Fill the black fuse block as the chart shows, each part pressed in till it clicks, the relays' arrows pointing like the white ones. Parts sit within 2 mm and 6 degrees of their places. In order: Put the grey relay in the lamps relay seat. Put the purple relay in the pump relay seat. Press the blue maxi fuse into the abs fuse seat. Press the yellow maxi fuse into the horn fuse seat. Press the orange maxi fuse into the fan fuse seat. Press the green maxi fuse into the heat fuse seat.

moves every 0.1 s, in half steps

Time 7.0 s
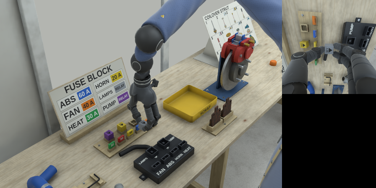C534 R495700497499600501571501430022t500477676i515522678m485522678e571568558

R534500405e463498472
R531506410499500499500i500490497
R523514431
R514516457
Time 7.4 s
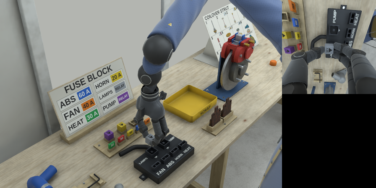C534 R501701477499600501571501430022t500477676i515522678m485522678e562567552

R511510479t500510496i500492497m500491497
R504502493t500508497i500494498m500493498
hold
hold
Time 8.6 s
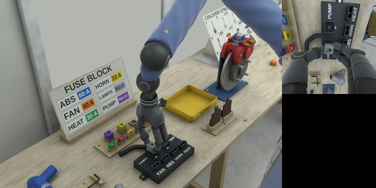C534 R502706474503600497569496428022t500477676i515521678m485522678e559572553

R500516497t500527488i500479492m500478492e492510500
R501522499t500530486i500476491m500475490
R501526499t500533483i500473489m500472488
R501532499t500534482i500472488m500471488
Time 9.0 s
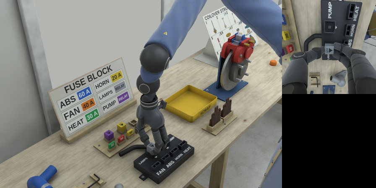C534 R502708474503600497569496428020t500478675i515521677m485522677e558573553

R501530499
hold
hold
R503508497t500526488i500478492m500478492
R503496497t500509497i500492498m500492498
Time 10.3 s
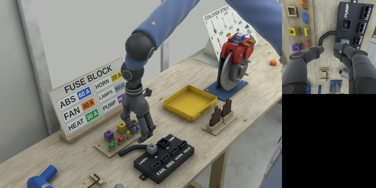C534 R487701485503600497570496429031t500473676i515526677m485527678e560569552

R409514558503498503500t500498501
R412518555504498504500t500498501i500501501e468520486
R415518553e467518482
R419520551504500504500e465522483
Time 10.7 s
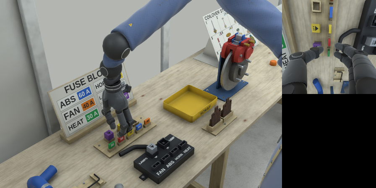C534 R468705498502600498571497429033t500471677i515528678m485527678e554573549

R437520541504498504500
R457516527
R479508509
R493502501
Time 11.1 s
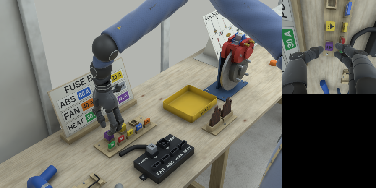C534 R460708503501600499571499430034t500471677i515528678m485527678e549577547

hold
R503498497501500501500
R503500497
R502512496
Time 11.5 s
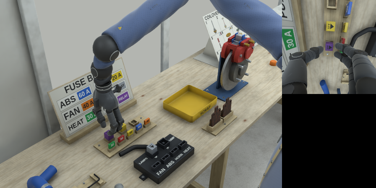C534 R460709503500600500571500430034t500471677i515528678m485527678e549577547

R502526496
R502530496
R501524499t500505500i500495500m500496500
R501512499i500494500m500495500
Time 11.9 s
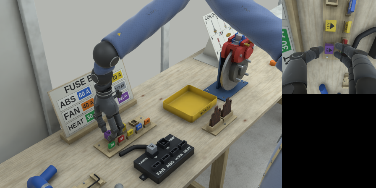C534 R460715503500600500571500430030t500473677i515526678m485526678e547581548

R503504497t500505500
R502500496t500502499i500498499m500499499
Rt500506498i500495498m500496499
Rt500511496i500492497m500492498
R501494499t500514495i500490497m500490497
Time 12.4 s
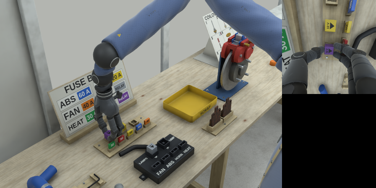C534 R460716503500600500571500430024t500476676i515523678m485523678e547581548

R501472499
R507450496i500489497m500490497e516470496
R536442485
R566444476
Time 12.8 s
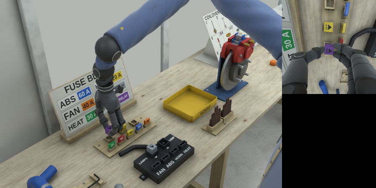C534 R463707502500600500571500430023t500477676i515522678m485523678e551575548

R586458474
R591470472e550478527
R596482470e549480525
R599486468e546486525
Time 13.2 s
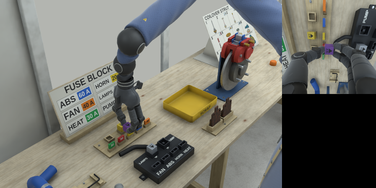C534 R483701496499600500571501430023t500477676i515522678m485522678e563569554

R597490469e543492525
R597494469e540496525
R594502469e535500522
R590506470e531502521
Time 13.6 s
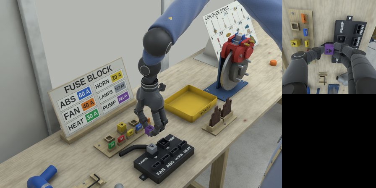C534 R503700489499600500571501430023t500477676i515522678m485522678e572567558

R567512478
R543514484
R519510491
R506502495
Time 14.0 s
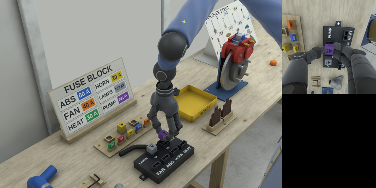C534 R514703486500600500571500430023t500477676i515522678m485522678e575568561

hold
hold
R501502499501500499500t500515495i500488496m500488496
R500508500t500518493i500486495m500486495
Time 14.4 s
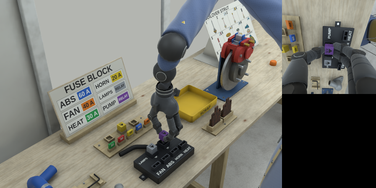C534 R514703486500600500571500430022t500477676i515522678m485522678e574568560

R500514500i500485495
R501516499t500522491i500482494m500482494
R500516497t500533484i500473489m500474489
R500514497t500535482i500471488m500472488
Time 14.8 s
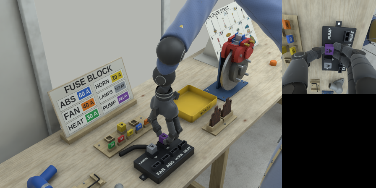C534 R514707486501600500571500430021t500478676i515522678m485522677e572571561

R501516499i500471487
R501522499
R501528499m500471488e489518502
R501532499
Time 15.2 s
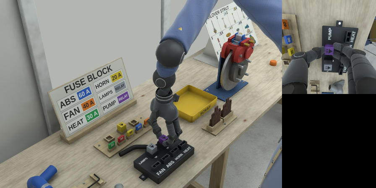C534 R514709486500600500571500430021t500478675i515521677m485522677e571572561

R501526499
R501526499
hold
hold
R503512497t500518493i500485496m500486496
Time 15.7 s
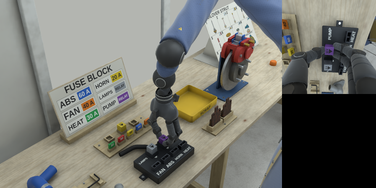C534 R514709486500600500571500430021t500478675i515522677m485522677e571572561

R503500497t500499500i500499500m500499500
R501496499t500499500i500501500m500501500
R501490499t500498500i500502500m500502500
R502466496t500498500i500502500m500502500
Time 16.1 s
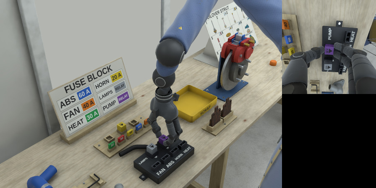C534 R514708486501600500571500430026t500475676i515524678m485524677e572572561

R497444503e527466497
R474456530e528478504
R447484561t500502501i500497501m500498501e518506513
R433508577m500497501e508522517
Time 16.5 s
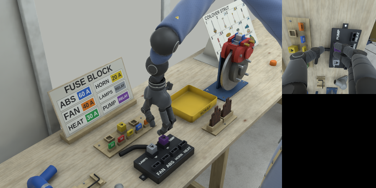C534 R506701495501600500571500430027t500475676i515524678m485525678e577568562

R431518579500500500500t500503501i500496501m500496501e498528516
R434522576t500504500i500495500m500495500e494526514
R440524570t500501500i500498500m500499500e491526511
R452522554t500510497i500491497m500492497e491524508
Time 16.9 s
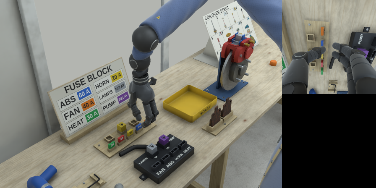C534 R493707512501600499571499430019t500478676i515520678m485520678e575573564

R468518536503498503500t500502500i500498500m500497500e493520507
R485510517t500508497i500492497m500493498e497512506
Rt500498501i500502501m500501501e498508504
Rt500498501
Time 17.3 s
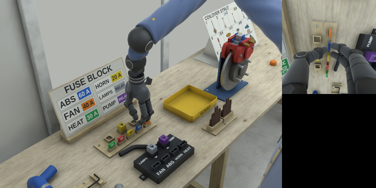C534 R490709516500600500572500430009t500484675i515515677m485516677e574575565

hold
R500500497
R500512494500502500500
R503526492
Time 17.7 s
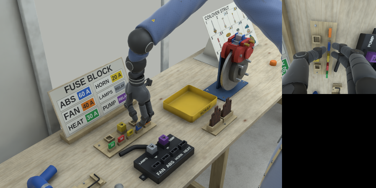C534 R490711515500600500571500430014t500481676i515517678m485517678e574576565

R503530494
R502526496t500503500i500496500m500497500
R500516497t500504500i500495500m500496500
R499506499t500504500e499504501
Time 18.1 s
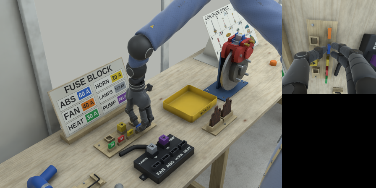C534 R490716515500600500571500430008t500484676i515514678m485515678e572580565

Rt500504500i500495500m500496500
Rt500499500i500498500m500496500
Rt500502499i500498499m500499499
R501494499t500508497i500495498m500495498
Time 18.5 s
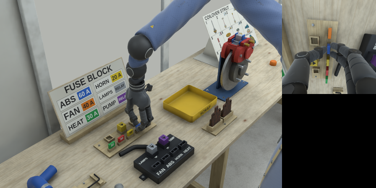C534 R490716515500600500571500430006t500484677i515512678m485513678e572579565

R502472496t500514494i500491496m500493496
R505446490i500491496m500491496
R517436465t500512495i500490496
R532438437m500490497e512462486
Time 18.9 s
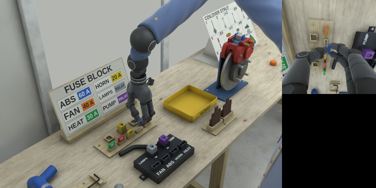C534 R492706510500600500571500430004t500486676i515512678m485513677e575575564

R541448418e502464482
R545460411e495470480
R545472408e486478480
R547478407e482482478
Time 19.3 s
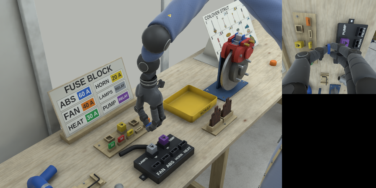C534 R501698491499600501571501430004t500486676i515512678m485513678e574567559

R548484405e477486475
R547494404e468492472
R544508407e460500472
R541520415e454508472
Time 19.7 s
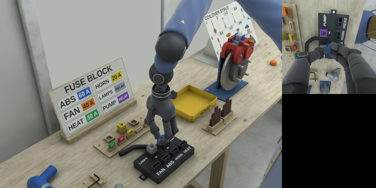C534 R511698471499600501571501430004t500486676i515512678m485513678e566563552

R530530439e459518483
R517534468e470524495
R507520487
R503506494
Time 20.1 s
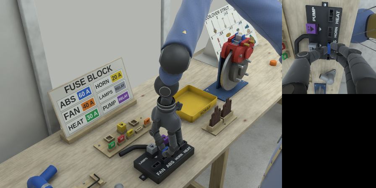C534 R514703465500600500571500430004t500486676i515512678m485513678e559566548

hold
hold
R499502499497506497500t500516493i500487495m500488495
R500508500493512493500t500526486i500479490m500479490
R500514500t500533480i500473486m500473486
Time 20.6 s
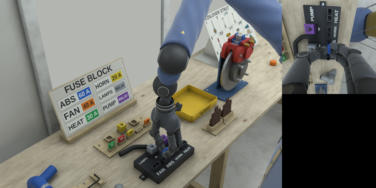C534 R514704465502600499569498428003t500486676i515512678m485513678e559568550

R499518499t500533480i500473486
R500518494t500533480m500472485
R502516496i500472486
R501516499
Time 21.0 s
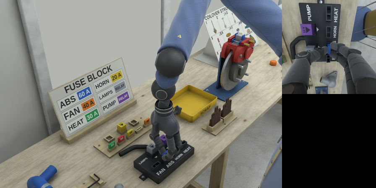C534 R514708465503600497567496426002t500487675i515511677m485512677e557572551

R500522500
R500526500
R500532497m500473487
R500526497
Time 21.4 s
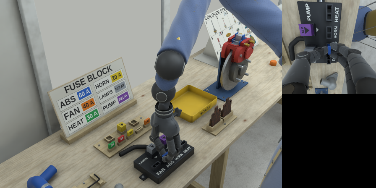C534 R514710465503600497567496426001t500488675i515511677m485513677e556574551

hold
hold
R500512497t500517492i500486494m500486494e499504501
R500500497t500500501i500499500m500499500
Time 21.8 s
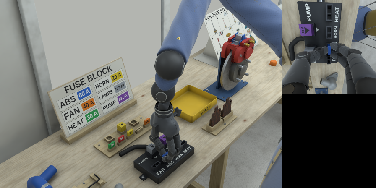C534 R514710465503600497567495426002t500488675i515512677m485513677e557573551

R502496496t500498500i500501500m500501500
R502490496t500498500i500502500m500502500
R502472496t500499499
R499454501
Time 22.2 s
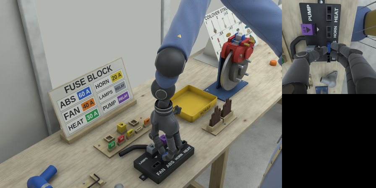C534 R514706465503600497567496426007t500485675i515514677m485515677e558571551

R479452525i500501500e535474511
R459464550501498501500t500498500i500503500m500501500e536482518
R446480565t500497501m500502500e529498522
R440494570501498501500t500497502m500502501e519508520
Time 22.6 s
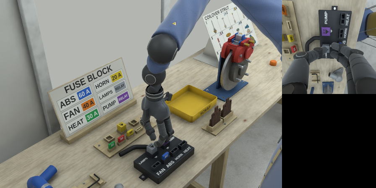C534 R505700477502600497568496427011t500483675i515516677m485516677e565567554

R440506570i500502501e511514517
R440510570503498503500t500498501e505516514
R441514569e501518513
R441516569503498503500
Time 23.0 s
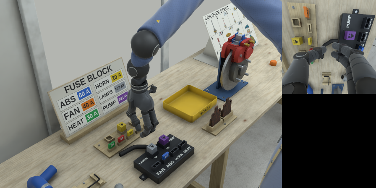C534 R492703493502600498569497428014t500481677i515518678m485518678e566570557

R443520568504496504500
R447522561
R460520546
R475514529503498503500e490512498
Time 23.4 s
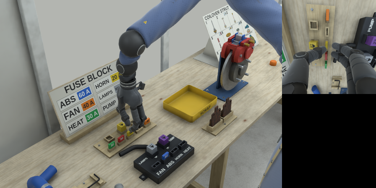C534 R482708506501600499571498429014t500481677i515518678m485518678e565575559

R488506511
hold
hold
R503514497
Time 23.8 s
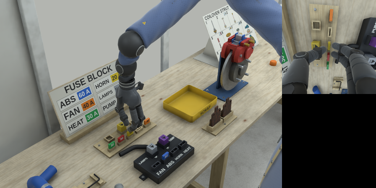C534 R481709507500600500571500430014t500481677i515518678m485518678e565575558

R502530496
R502534496
R500526497t500504500i500495500m500496500
R500514497t500505500i500494500m500495500
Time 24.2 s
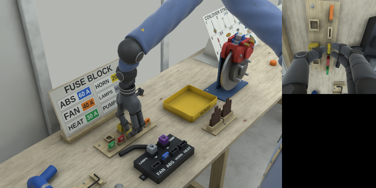C534 R481715507500600500571500430014t500481677i515517678m485517678e562579559

R500506497t500505500m500495500
Rt500505500i500494500m500495500
R500498500t500501499i500498499m500499499
Rt500506498i500495498m500496498
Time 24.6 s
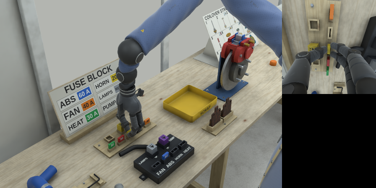C534 R481716507500600500571500430006t500485677i515513679m485513679e562580559

R500494497t500511495i500492496m500492496
R502474496t500514494i500489495m500490496
R507450493e514468492
R529436478m500489496e524458494
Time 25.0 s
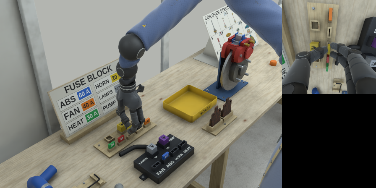C534 R482709506500600500571500430004t500486676i515512678m485513678e564576559

R551436460
R567446448501500499500
R575460443
R578470440e525478501
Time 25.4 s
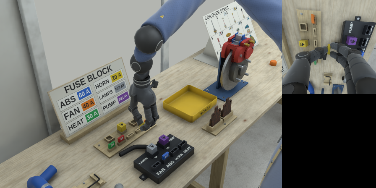C534 R497699495499600500571501430004t500486676i515512678m485513678e571568559

R581478437e521478499
R583484436e516484499
R583492436e508492500
R578508440e499500499
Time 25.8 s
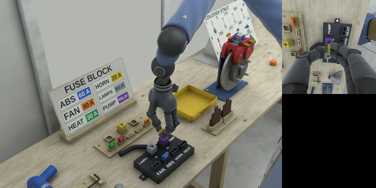C534 R512696483499600501571501430004t500486676i515512678m485513678e574564557

R571520444e489506497
R549530459
R526532478
R510522490
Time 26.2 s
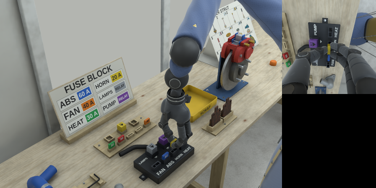C534 R523703474500600500571500430004t500486676i515512678m485513678e570566556

hold
hold
hold
R501502499501504501500t500522489i500483492m500483492
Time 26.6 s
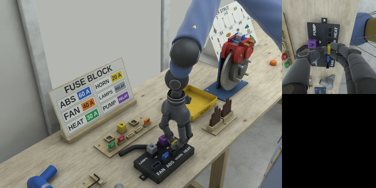C534 R523703474500600500571500429004t500486676i515512678m485513678e570566556

R501510499501508501500t500532481i500474487m500474487
R503516497t500534479i500472486m500472486
R500518497500502500500
R500516497m500472486
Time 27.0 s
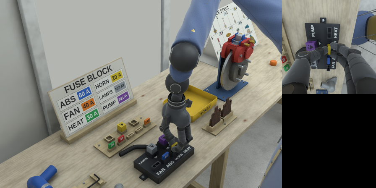C534 R523707474500600500568500427002t500487675i515512678m485512677e568569557

R500516497
R502516496i500472485
R500518497
R499526499e487518501
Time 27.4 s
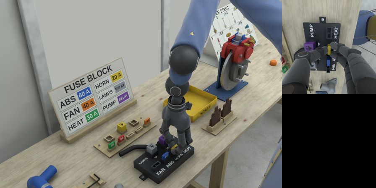C534 R523710474500600500568500427002t500488675i515511677m485512677e566571557

R501530499
R501526499
hold
hold
R501512499t500518492i500486495m500486495
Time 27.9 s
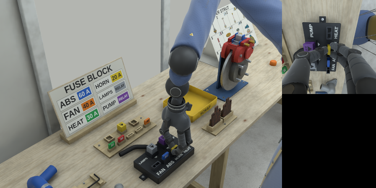C534 R523710474499600500568500427002t500487675i515511677m485512677e566571557

R501500499t500499500i500499500m500499500
R501496499t500498500i500501500m500501500
R500492497t500498500i500502500m500502500
R500472497
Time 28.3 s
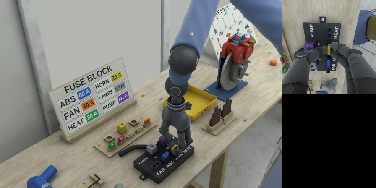C534 R523709474500600500568500427007t500484675i515514678m485515678e566571557

R498452504i500500499
R485450531e548474516
R470464561t500499500i500502500m500501500e554488526
R458482581500498500500t500498501i500503501m500502501e551506534
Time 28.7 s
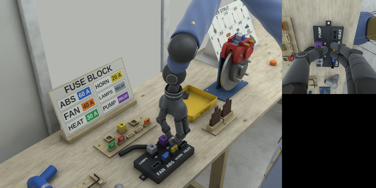C534 R521701479499600500568501427007t500484675i515513677m485515677e575566560

R455496586t500497501i500504501e543518534
R456506585500498500500m500502501e532522528
R456510585e526522525
R456512585503498500500m500501500
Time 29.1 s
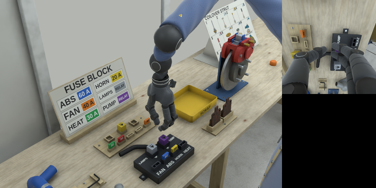C534 R511701498500600499570499428012t500482676i515517678m485517678e583569566

R458516584503498500500
R457518579501498501500t500499500
R461520575501498501500e507522516
R470518556e500516508
